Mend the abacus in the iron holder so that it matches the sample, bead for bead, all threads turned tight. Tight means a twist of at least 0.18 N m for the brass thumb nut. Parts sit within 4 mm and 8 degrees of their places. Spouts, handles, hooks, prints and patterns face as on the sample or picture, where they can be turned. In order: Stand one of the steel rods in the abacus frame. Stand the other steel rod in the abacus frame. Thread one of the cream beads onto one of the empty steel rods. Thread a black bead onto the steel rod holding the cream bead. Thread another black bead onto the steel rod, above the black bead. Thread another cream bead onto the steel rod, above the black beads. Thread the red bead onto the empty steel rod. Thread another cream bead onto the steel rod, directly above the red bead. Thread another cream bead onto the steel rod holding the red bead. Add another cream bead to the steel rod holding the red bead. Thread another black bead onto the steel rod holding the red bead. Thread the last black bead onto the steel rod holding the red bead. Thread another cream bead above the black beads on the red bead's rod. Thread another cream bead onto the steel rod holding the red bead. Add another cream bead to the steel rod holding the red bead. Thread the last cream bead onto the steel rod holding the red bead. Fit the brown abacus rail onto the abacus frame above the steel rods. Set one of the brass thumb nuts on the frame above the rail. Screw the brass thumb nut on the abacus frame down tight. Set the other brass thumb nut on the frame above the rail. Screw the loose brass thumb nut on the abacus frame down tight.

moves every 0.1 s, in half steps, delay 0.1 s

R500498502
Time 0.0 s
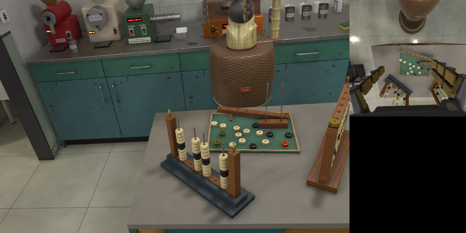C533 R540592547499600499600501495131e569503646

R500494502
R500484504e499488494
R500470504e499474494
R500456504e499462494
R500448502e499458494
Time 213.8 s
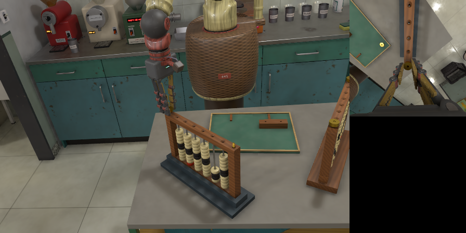C533 R480633469499600500417500445023e513504551

R504494500500614500500
R504496500500606500510
R504494502500568500506
R504494502500526500500
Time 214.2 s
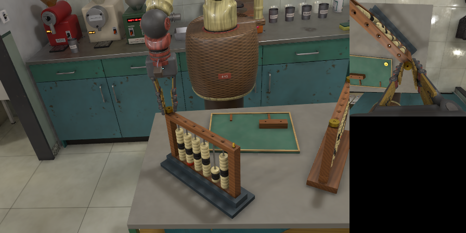C533 R480633469500600500401500511023e513504551

Re495504484
hold
R502496502
hold
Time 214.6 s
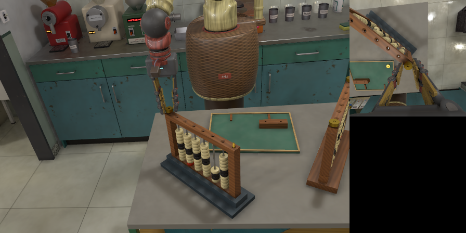C533 R481632469500600500401500513029e513504551

hold
hold
R502496502500456500500
R502496504500410500500
R502496504500388500500
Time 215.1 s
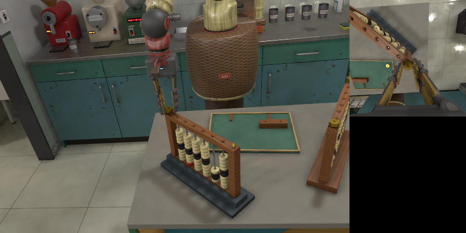C533 R480632469500600500400500492029e513504551

R504498502498388500500
R504496502498388500500
R502496502500388500500
R502496502500388500500
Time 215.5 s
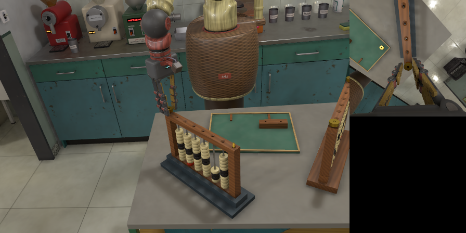C533 R481633469500600500429499429029e513504551

R502498502500388498500
R502496502500388498500
R502496502500388500500
R502496504498388500500
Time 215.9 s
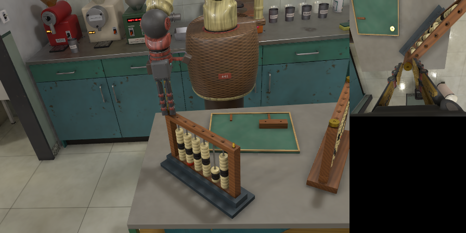C533 R481632469500600500502500400029e513504551

R502496504498386498500
R502496502500386498500
R502496502500388500500
R502498502500388500500
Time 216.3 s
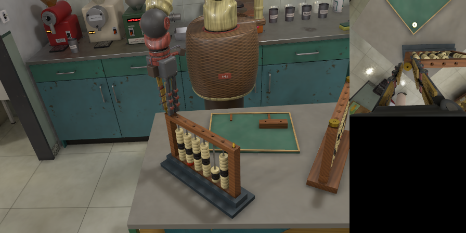C533 R481632469501600500581500441029e513504551

R502496502498388500500
R502496502498388500500
R502496504498388500500
R502496504500388500500
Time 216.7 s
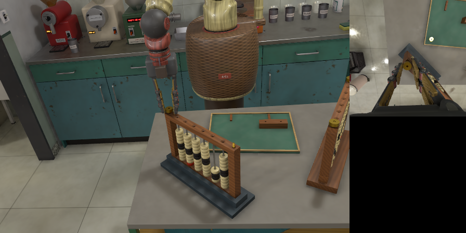C533 R481632469500600500598500518029e513504551

R502496502500388500500
R502496502500386500500
R502498502498386500500
R502496502498388498500
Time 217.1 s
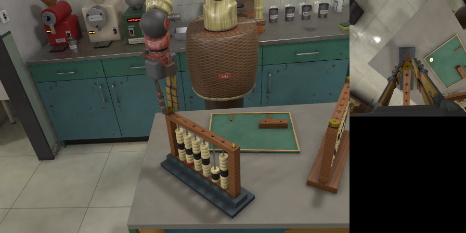C533 R480632469500600500563500578029e513504551

R504496502500388500500
R502496502500388500500
R502496502498388500500
R502496502498388498500
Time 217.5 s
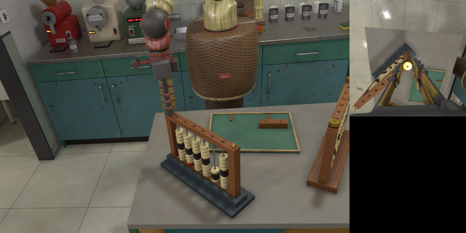C533 R480633469500600501477499597029e513504551

R502496504500394500484
R502496504500428500500
R504496502500466500500
hold
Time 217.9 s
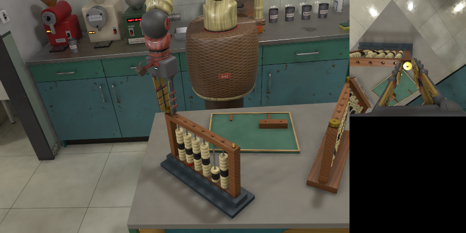C533 R480632469500600501425500566029e513504551

hold
hold
hold
hold
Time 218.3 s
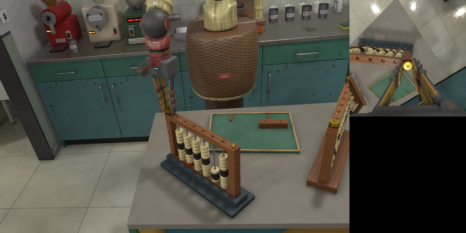C533 R481633469500600501424499564024e513504551

hold
R502496502500544500500
R502496502500590500500
R502496502500612502500
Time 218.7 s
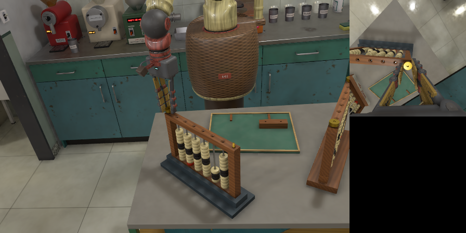C533 R481633469500600501431499572023e513504551

R502496502500614502500
R502496502500614502500
R502496504502612500500
R502496504502612500500
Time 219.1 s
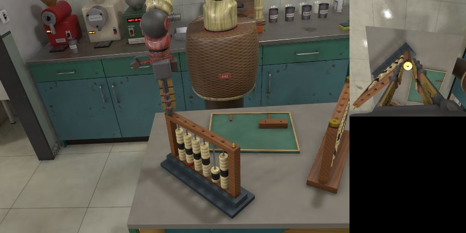C533 R481633469500600500505500600023e513504551

R502496504502614500500
R502496504502614500500
R502496504502614500500
R501496506502614500500
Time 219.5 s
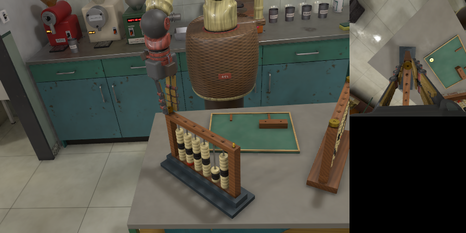C533 R481633469500600499576500565023e513504551

R501496506502612500500
R502496504502612500500
R502496504502614500500
R502496504502614500500
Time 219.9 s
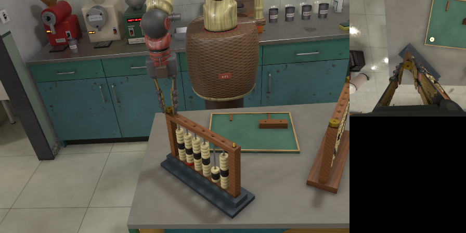C533 R480633469500600500598500479023e513504551

R504496504500614500500
R504496502500614500500
R504496502502612500500
R504496500502612500500
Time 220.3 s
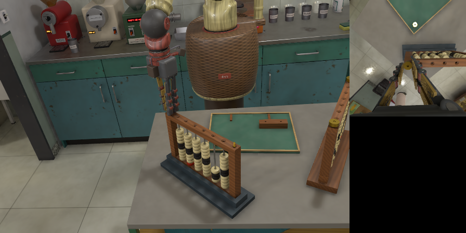C533 R480633469500600499551499414023e513504551

R504496500502614502500
R504496500502614502500
R504496500500614502500
R504496500500612500500
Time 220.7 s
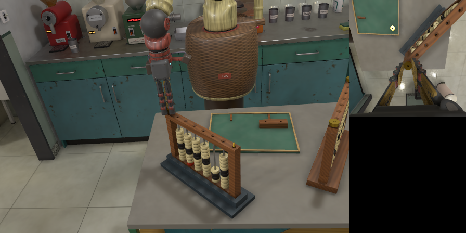C533 R480633469500600500473500404023e513504551

R506496501500612500500
R506496501500614500500
R506496501500614500500
R504496500500614500500
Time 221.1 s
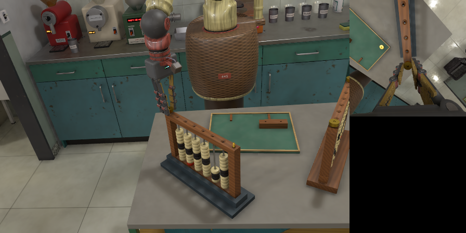C533 R480633469500600500417500445023e513504551

R504496500500606502510
R504496500500568502506
R504496500500526500500
hold
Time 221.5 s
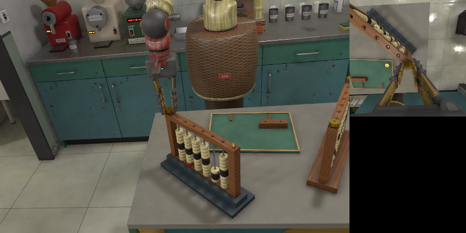C533 R480633469500600500401500511023e513504551

hold
hold
hold
hold
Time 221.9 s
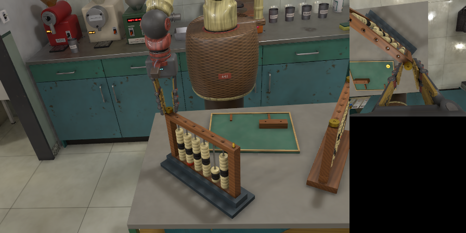C533 R481633469500600500401500513029e513505551

hold
R502496502500456500500
R502496502498410500500
R502496502498388500500
R502496504500388500500
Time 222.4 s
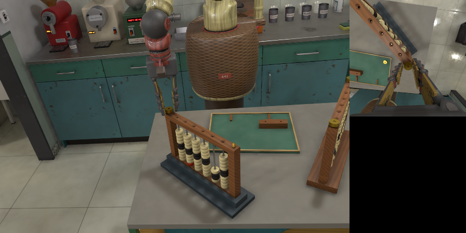C533 R481633469500600500404500472029e513504551

R502496502500388500500
R502496502500388500500
R502496502498388498500
R502496502498388498500
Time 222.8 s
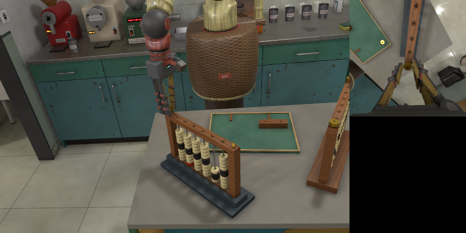C533 R480633469499600500454500411029e513504551

R502496504500386500500
R502496504500386500500
R504496502500388500500
R502496502498388500500
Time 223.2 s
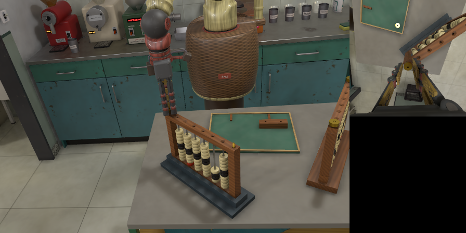C533 R480633469500600500523500403029e513504551

R502496502498388500500
R502496502500388498500
R502496502500388500500
R502498502500388500500
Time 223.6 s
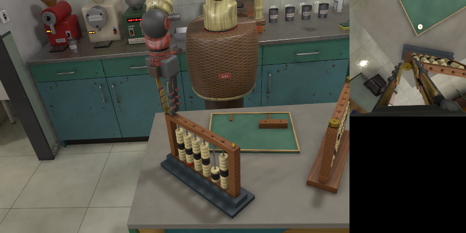C533 R481633469501600500591500458029e513505551

R502496502500388500500
R502496502500386500500
R502496502498386500500
R502496504498388498500
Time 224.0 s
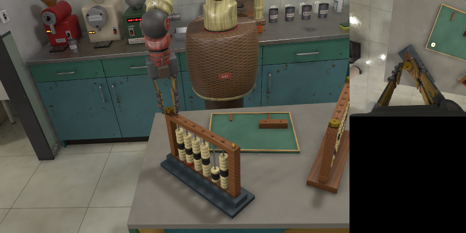C533 R480633469500600500596500528029e513505551

R502496504500388498500
R502496502500388500500
R502498500498388500500
R502496502498388500500
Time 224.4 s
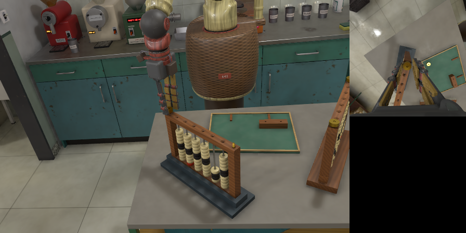C533 R480633469500600501546499589029e513505551

R502496504498388500500
R504496502500388500500
R504496502500388500500
R502496502500394498484
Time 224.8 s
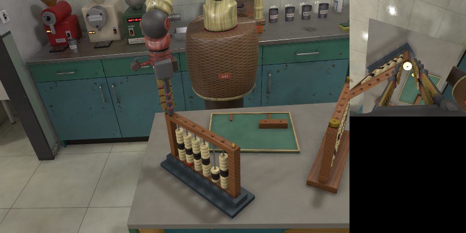C533 R481633469500600500468500595029e513505551

R502496502498428498500
R502496502498466500500
hold
hold
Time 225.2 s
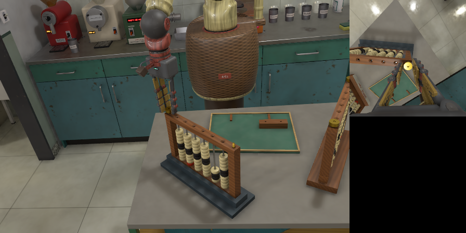C533 R481633469500600500424500565029e513505551

Re498504482
hold
hold
hold
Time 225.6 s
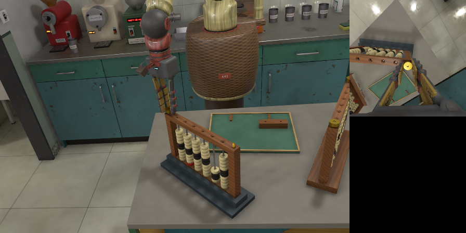C533 R480633469500600500424500565023e513504551

R502496502500544500500
R502496502500590500500
R502496502502612500500
R502496504502612502500
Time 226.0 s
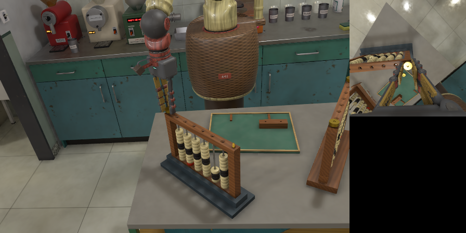C533 R480633469500600500456500590023e513504551

R502496504502614502500
R502496504502614502500
R502496504502614500500
R502496504502612500500
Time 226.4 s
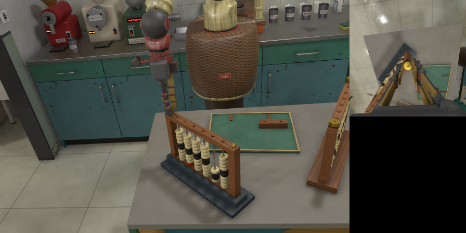C533 R481633469500600500525500597023e513504551

R502496504502612500500
R502496504502614500500
R502496504502614500500
R504496504502614500500
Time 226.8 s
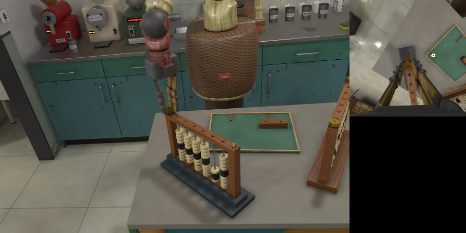C533 R480633469500600499588500548023e513504551

R504496504502614500500
R504496504500614500500
R502496502500612500500
R502496502500612500500
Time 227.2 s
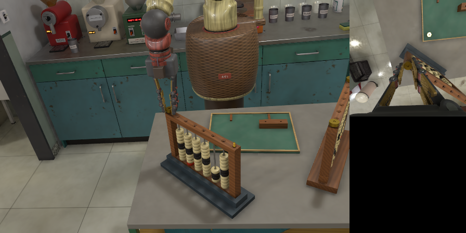C533 R481633469500600500591500459023e513504551

R502496502500614500500
R502496502502614500500
R504496500502614502500
R504496500502614502500
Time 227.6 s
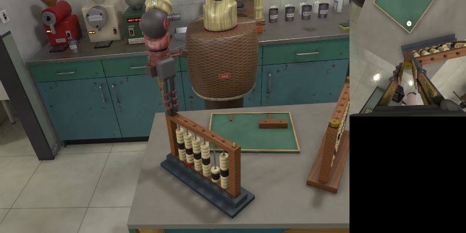C533 R480633469501600500533500406023e513504551

R504496502500612502500
R506496503500612500500
R504496502500614500500
R504496500502614500500
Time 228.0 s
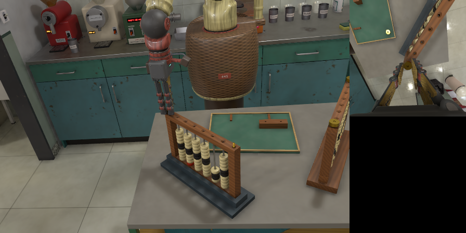C533 R480633469500600500454500411023e513504551

R504496500502614500500
R504496500500614500500
R504496502500612502500
R504496500500606502510
